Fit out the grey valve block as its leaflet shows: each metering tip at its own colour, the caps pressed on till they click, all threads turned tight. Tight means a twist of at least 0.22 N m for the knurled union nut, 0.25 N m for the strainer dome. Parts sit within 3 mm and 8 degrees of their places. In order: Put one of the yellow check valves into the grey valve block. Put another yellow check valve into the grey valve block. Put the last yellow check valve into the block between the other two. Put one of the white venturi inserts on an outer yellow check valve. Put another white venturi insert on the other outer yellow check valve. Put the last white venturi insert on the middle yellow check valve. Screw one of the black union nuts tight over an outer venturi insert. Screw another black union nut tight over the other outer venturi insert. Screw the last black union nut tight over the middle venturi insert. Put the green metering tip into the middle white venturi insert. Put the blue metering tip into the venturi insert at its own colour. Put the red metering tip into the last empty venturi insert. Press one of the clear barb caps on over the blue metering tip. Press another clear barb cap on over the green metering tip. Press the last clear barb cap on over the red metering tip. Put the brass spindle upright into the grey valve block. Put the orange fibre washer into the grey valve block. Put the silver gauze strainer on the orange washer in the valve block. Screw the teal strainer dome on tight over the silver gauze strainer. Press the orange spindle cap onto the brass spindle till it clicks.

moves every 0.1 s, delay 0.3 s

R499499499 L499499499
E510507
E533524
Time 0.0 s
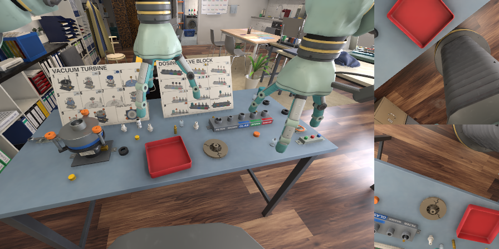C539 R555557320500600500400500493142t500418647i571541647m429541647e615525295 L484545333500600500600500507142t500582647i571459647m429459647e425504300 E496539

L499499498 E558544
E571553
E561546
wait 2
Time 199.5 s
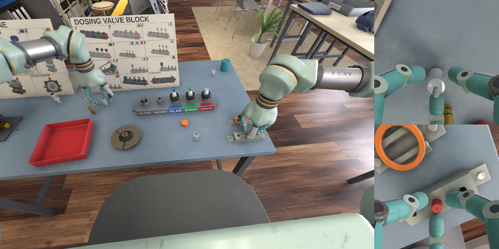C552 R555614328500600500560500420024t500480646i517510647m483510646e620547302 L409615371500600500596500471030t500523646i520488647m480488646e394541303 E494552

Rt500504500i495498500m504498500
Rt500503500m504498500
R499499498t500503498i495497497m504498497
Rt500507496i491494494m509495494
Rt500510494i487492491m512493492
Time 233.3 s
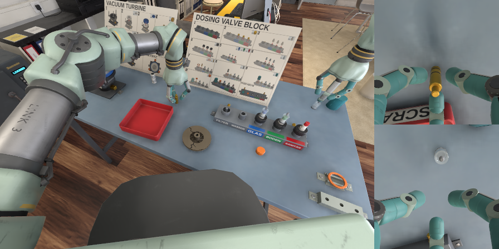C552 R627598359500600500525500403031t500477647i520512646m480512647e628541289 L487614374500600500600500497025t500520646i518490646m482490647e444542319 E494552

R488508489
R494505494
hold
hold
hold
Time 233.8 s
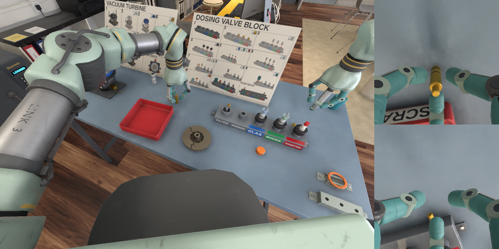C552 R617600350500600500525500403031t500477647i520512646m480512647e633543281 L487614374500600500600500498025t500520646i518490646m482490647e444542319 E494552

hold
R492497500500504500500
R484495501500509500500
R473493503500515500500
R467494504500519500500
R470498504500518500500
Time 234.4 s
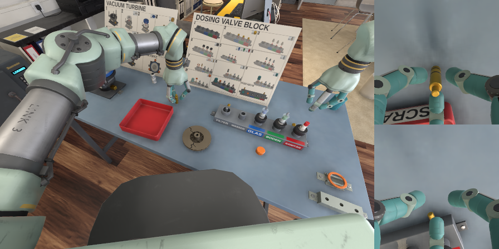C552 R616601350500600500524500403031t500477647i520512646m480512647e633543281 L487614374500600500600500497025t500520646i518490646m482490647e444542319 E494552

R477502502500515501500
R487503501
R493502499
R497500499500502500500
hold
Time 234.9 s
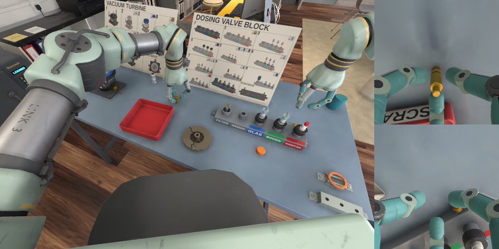C552 R606600351500600500502500400031t500477647i520512646m480512647e631542285 L487614374500600500600500498025t500520646i518490646m482490647e444542319 E494552

hold
hold
R507496503500501500500
R518493508500503500500
R532489516500505500500
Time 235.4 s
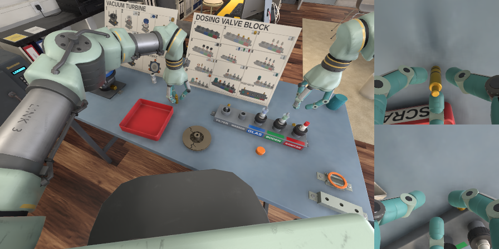C552 R605601351500600500499500400031t500477647i520512646m480512647e631543285 L487614374500600500600500497025t500520646i518490646m482490647e444542319 E494552

R544486522500506500500
R554486527501508500500
R560488530501509499500
R559494529501509499500
R553502526500508499500
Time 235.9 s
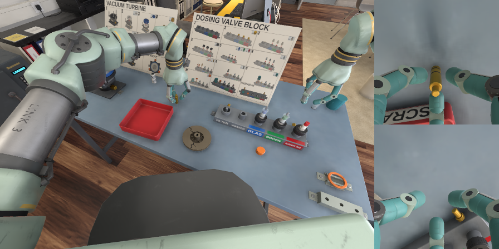C552 R615598357499600500494499400031t500477647i520512646m480512647e630542287 L487614374500600500600500497025t500520646i518490646m482490647e444542319 E494552

R539509518500506499500
R525513511
R512511504501502499500
hold
R501501499501501499500
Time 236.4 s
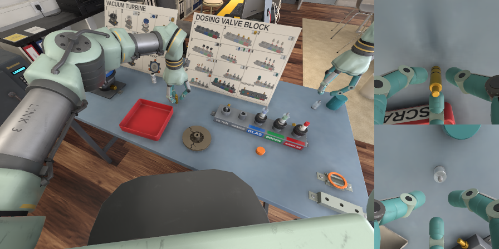C552 R636598367499600499484499401031t500477647i520512646m480512647e622541297 L487614374500600500600500497025t500520646i518490646m482490647e444542318 E494552

hold
hold
hold
R498506495
R499515492
R499525492
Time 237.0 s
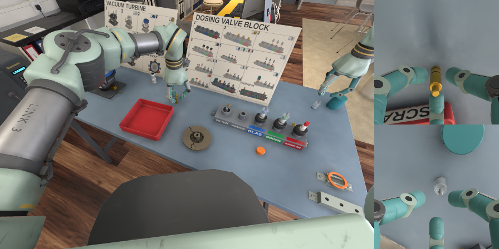C552 R638601368500600500482500402031t500477647i520512646m480512647e621542299 L487613374500600500600500498025t500520646i518490646m482490647e444542319 E494552

R499530494
R499529497
R498524498500500500500
R499517498
R498511498
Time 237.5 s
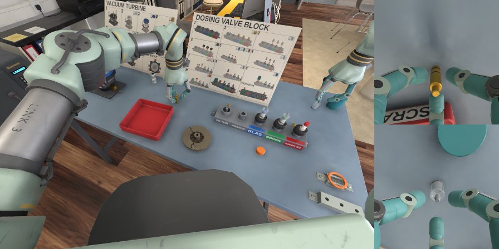C552 R638607367500600500482500402031t500477647i520512646m480512647e623546297 L487613374500600500600500497025t500520646i518490646m482490647e444542319 E494552

hold
R499502498
hold
hold
hold
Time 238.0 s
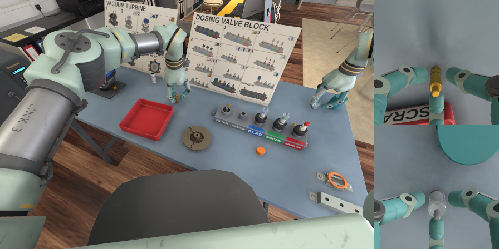C552 R638615367500600500482500402031t500477647i520512646m480512647e623549297 L487614374500600500600500497025t500520646i518490646m482490647e444542318 E494552

hold
Rt500508500i493496500m507496500
R498499498t500502499i498499499m502499499
Rt500505498i493496497m507496497
Rt500505500i496498500m504498500
Rt500503501i498499501m502499501
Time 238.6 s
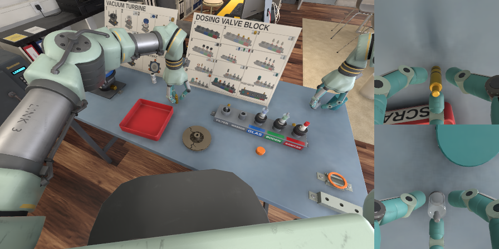C552 R638615367500600500482500402028t500479647i519511646m481511647e623550297 L487614374500600500600500497025t500520646i518490646m482490647e444542319 E494552

Rt500498501i502501501m499501501
Rt500502498i496498497m504498497
R499498498t500507496i491495494m509495494
R499491499t500509496i489493494m511493494
R498482497t500508496i490494495m510494495
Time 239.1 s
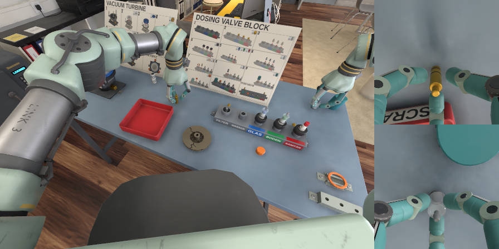C552 R638615367500600500482500402018t500483647i515509646m485509647e623550297 L487614374500600500600500497025t500520646i518490646m482490647e444542319 E494552

R492471492
R484462484
R473457473
R464454463
R457456457
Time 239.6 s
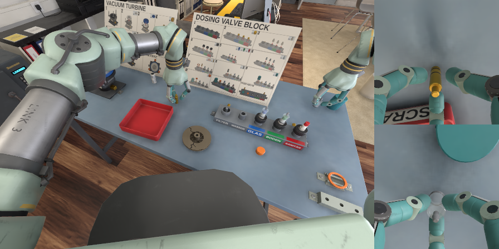C552 R638612366500600500482500402015t500484645i514508645m487507645e623548296 L487614374500600500600500497025t500520646i518490646m482490647e444542318 E494552

R453458454
R451461452
R450463451e512491473
R449466449
R449470449
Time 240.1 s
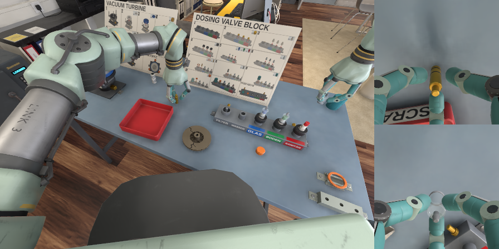C552 R625596354500600501482501402015t500484645i514508645m487507645e632542283 L487613374500600500600500498025t500520646i518490646m482490647e444542319 E494552

R452477451
R456485456
R466495466
R476503476
R487506486
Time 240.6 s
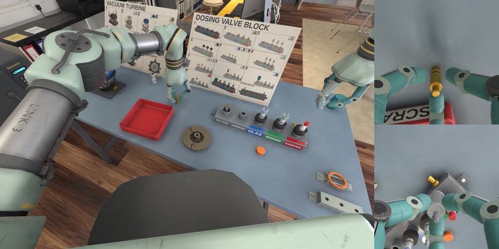C552 R606584335500600501482501402015t500484645i514508645m487507645e637540273 L487614374500600500600500498025t500520646i518490646m482490647e444542319 E494552

hold
hold
hold
hold
R499505499500500502500
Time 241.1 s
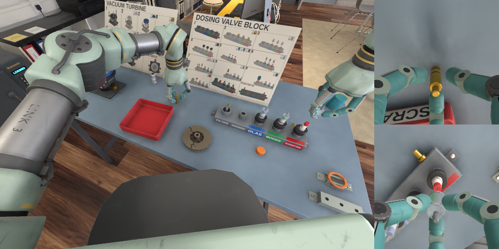C552 R597584326500600500482500402015t500484645i514508645m487507645e638541271 L487614374500600500600500497025t500520646i518490646m482490647e444542319 E494552

R499511499500500503500
R499517499
R499518499501500502500
R499516498
R499513498
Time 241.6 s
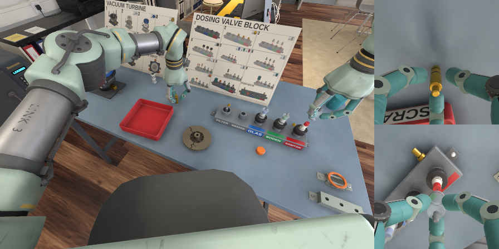C552 R597586326498600500482500402015t500484645i514508645m487507645e638542270 L487614374500600500600500497025t500520646i518490646m482490647e444542319 E494552

R499511498
R499510499
R499508499
R499505499
R499502499
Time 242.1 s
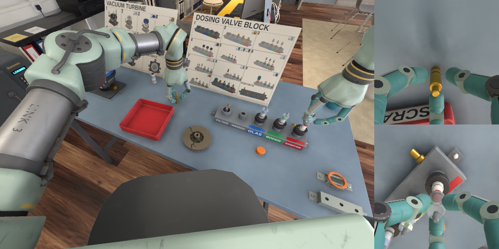C552 R597593326497600501482500402015t500484645i514508645m487507645e639544269 L487614374500600500600500497025t500520646i518490646m482490647e444542319 E494552

hold
hold
R500497499
R501494498
hold
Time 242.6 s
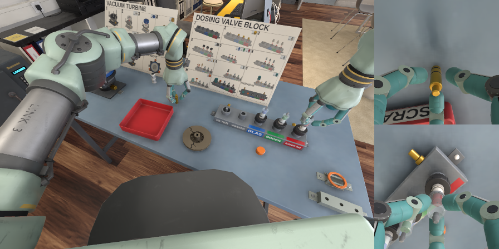C552 R597594326497600501482500402015t500484645i513508644m487508645e639545269 L487614374500600500600500498025t500520646i518490646m482490647e444542319 E494552

hold
R499498499
R499501499
R499503499
R499503499i490496496
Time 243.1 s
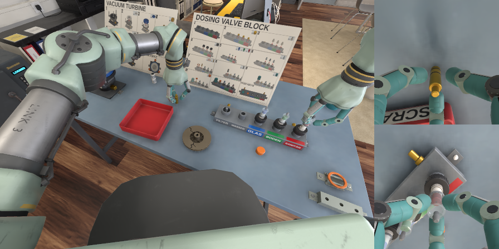C552 R597593326497600501482500402015t500484645i514508645m487507645e639545269 L487614374500600500600500497025t500520646i518490646m482490647e444542319 E494552

R499502499
hold
hold
hold
R499503499t500510495i487493492m513493492
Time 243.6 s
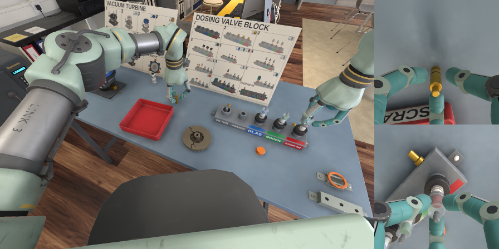C552 R597595326497600501482500402015t500484645i513508645m487508645e639545269 L487614374500600500600500497025t500520646i518490646m482490647e444542319 E494552

R499507498t500517490i478487484m522487484
R499511498t500521487i473485479m527485479
R499512498i474485480
R499513499
R500513499
R500513499
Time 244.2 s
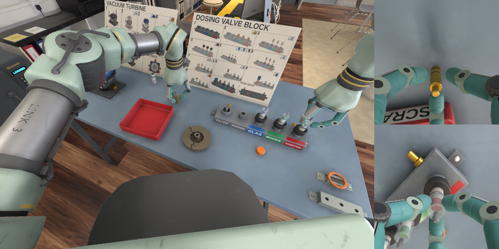C552 R597597326497600501482500402013t500485644i512508644m487507644e639546268 L487614374500600500600500497025t500520646i518490646m482490647e444542319 E494552

R500511499
R500506499
R500500499
R500497498
R500494498
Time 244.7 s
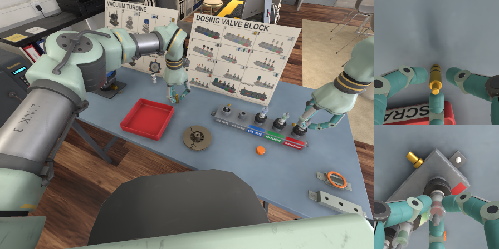C552 R597599327497600502482501402013t500485644i512508643m488507643e640546269 L488613374500600500600500497025t500520646i518490646m482490647e445542320 E494552

hold
hold
hold
hold
R499496499
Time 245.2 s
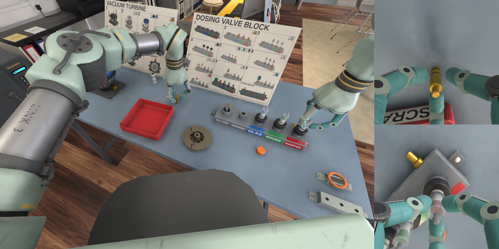C552 R597598326497600501482500402013t500485644i512508643m487507644e639546268 L487614374500600500600500498025t500520646i518490646m482490647e444542319 E494552

hold
Rt500516492i480488487m521488486 Lt500496500i497502500m504502500
Rt500506497i493496496m508496496 L498499498t500490500i492505500m505503500
R499497499t500499500i501500500m499500500 L498500498t500495500i496502500
Rt500498500i501501500m498501500 Lt500495500i496502500m505503500
Rt500497500i502501500m498501500 Lt500499500i499500500
Rt500497500i503502500m497502500 Lt500495498i494503497m505503497
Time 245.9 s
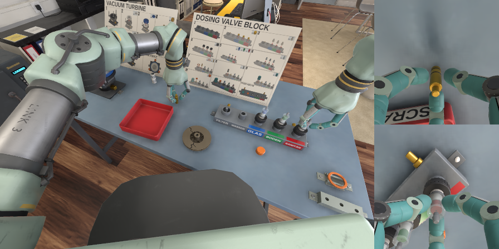C552 R597598326497600501482500402014t500485644i513508644m487507644e639546268 L487613374500600500600500497018t500516647i515491647m485491647e444542319 E494552

R499497499t500487501i512507501m488507501 Lt500492496i489506494m509505494
R499490499t500482502i516509502m484510502 Lt500490495i487508493m511506493
R499482499t500485501i514508501m486508501
R499472498t500492501i509505501
R497466498500501499500t500497500m496502500 L499497499t500491495i488507493m511506493
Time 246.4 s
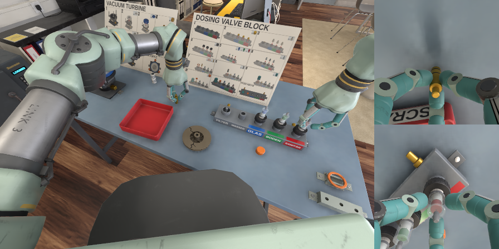C552 R597597326497600501482500402028t500478645i518511645m481511645e639546268 L487614374500600500600500498010t500512646i511493646m489493646e444542319 E494552

R485463495500506499500t500498500 L499491499i488508493m511507493
R470465492499511498500e490479520 L499483497500501500500t500490495i488508492m512507493
R456472488499515498500e487479526 L501474491500505500500i487508492
R450481486498516498500 L503468483500511500500
R455489487499514499500 L506465469500517499500
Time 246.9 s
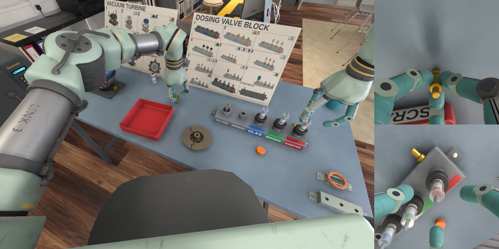C552 R596588326497600501481501402059t500462646i533519646m467519646e638543270 L487613374500600500600500497009t500512646i511493646m489494646e444542319 E494552

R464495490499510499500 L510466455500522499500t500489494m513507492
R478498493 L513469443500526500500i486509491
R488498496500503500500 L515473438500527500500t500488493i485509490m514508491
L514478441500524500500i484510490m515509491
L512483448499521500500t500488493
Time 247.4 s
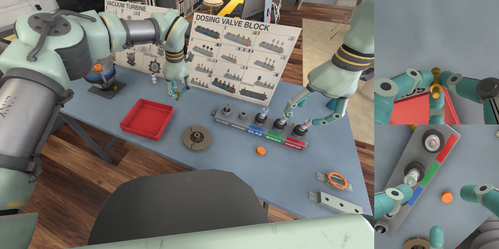C552 R580581322500600500463500407060t500461646i533519646m467519646e634537279 L489603367500600500598500483008t500512646i511494646m489494646e439533317 E494552

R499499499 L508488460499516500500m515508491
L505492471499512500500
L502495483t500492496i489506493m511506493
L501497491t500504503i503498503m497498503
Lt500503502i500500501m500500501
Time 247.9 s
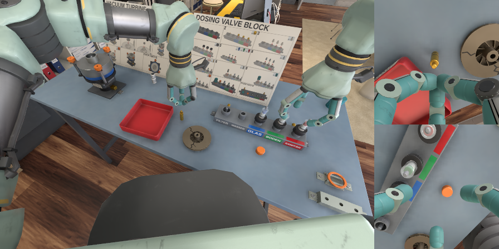C552 R577581321500600500460500408060t500461646i533519646m467519646e633537281 L495595346500600500588500453000t500507643i506497643m494497643e433523314 E494552

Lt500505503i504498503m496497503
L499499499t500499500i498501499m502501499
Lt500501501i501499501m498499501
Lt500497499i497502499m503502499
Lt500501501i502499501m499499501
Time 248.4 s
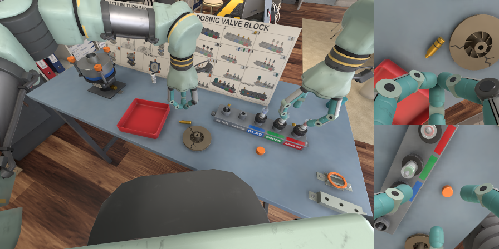C552 R577581321500600500460500408060t500461646i533519646m467519646e633537281 L495594342500600500585500448003t500510646i508496645m492496645e432522314 E494552

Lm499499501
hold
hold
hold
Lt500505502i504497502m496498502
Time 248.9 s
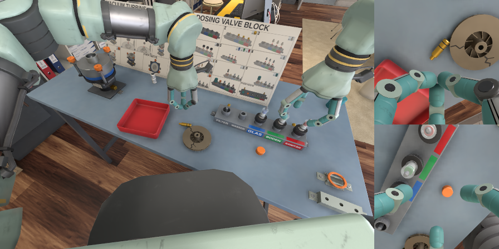C552 R577581321500600500460500408060t500461646i533519646m467519646e633537281 L495594342500600500585500448003t500510646i508495646m492495646e432522314 E494552

Lt500523506i520488506m480488506
Lt500549506i538478506m461478506
Lt500558499i544475502m452472500
Lt500544494i542476495m461477496
Lt500525493i528484493m473484493
Lt500510497
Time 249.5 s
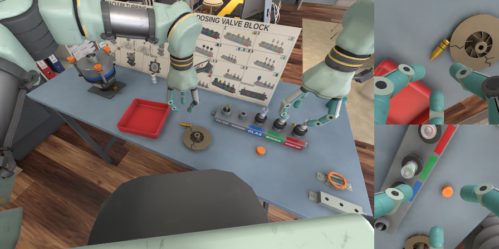C552 R577581321500600500460500408060t500461646i533519646m467519646e633537281 L495594342500600500585500448050t500536653i528484652m473484652e432522314 E494552

hold
Lt500501499
L499499498500502500500t500492500i495502500m505503500
L499502499500508500500t500487500i490506500m510506500
L500505499500514500500t500487500i490506500m510506500
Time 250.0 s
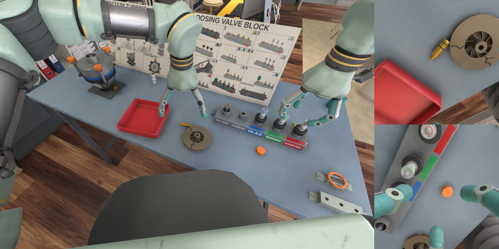C552 R577581321500600500460500408060t500461646i533519646m467519646e633537281 L495594342500600500585500448142t500582647i570460647m430460647e432522314 E494552

L500508499500519500500t500492499i491505499m509506499
L500509499501521500500t500495500i491505500m510506500
L499509499501522500500t500496500i490506500m510506500
L499509499500522500500t500495500i490506500m511506500
L499509499500522500500t500493500i490506500m510506500
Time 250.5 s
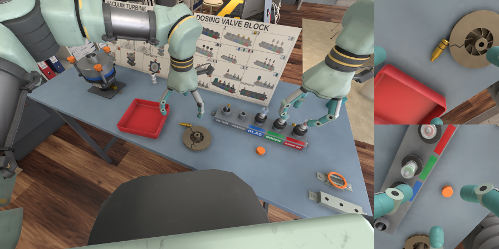C552 R577581321500600500460500408060t500461646i533519646m467519646e633537281 L496595342500600500579500438118t500567647i558466647m442466647e432523314 E494552

L500509499500523500500t500492500i490506500m510506500
L500509499500523500500t500492500i490506497m511506496
L500509499500523500500t500492499i490506493m510506492
L500509500500522500500t500491499i490506489m511506487
L500509500500522499500t500491499i489506489m510506490
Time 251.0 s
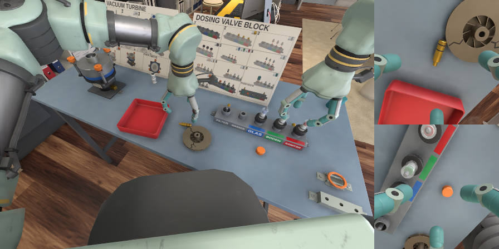C552 R577581321500600500460500408060t500461646i533519646m467519646e633537281 L496599342500600500557500418089t500558647i543475647m457475647e433525314 E494552

L500509500500522499500t500488493i490506493m510506494
L499508499500522500500t500488490i495503496m503502498
L499508499501522500500t500487488i497501499m504502499
L500509499501522500500t500489493i497501500
L500509499500522500500t500492496
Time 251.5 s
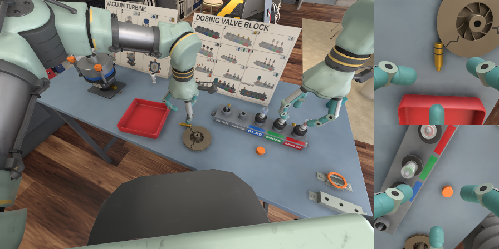C552 R577581321500600500460500408060t500461646i533519646m467519646e633537281 L496603343500600500530500405052t500543644i526485634m474485633e433527315 E494552

L500509499500522500500t500499501i499501499
L500509499500522500500t500504502i496503497m505503498
L500508499500520500500t500503500i500501500m501500500
L499505499500514500500t500496499i500500501m499500501
L499502499500508500500t500495498m498499501
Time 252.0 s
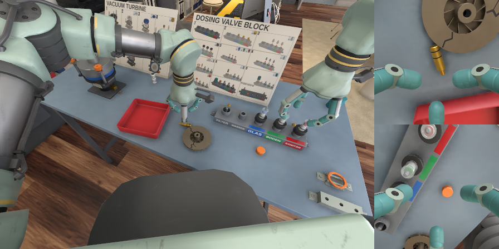C552 R577581321500600500460500408060t500461646i533519646m467519646e633537281 L496607343500600500501500400036t500527633i522487633m478487632e434528316 E494552

Lt500496499
hold
hold
L499504500500504500500
L499510500500507500500
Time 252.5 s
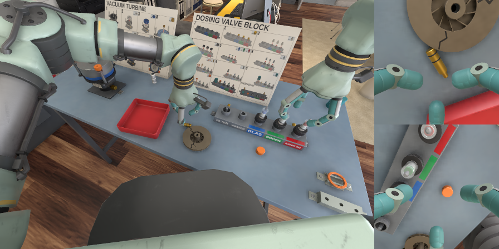C552 R577581321500600500460500408060t500461646i533519646m467519646e633537281 L496610343500600500482500402034t500526633i521488633m479488633e434530316 E494552

L499517501500510500500
L499521501500511500500
L499522501
L499520500
L499517499
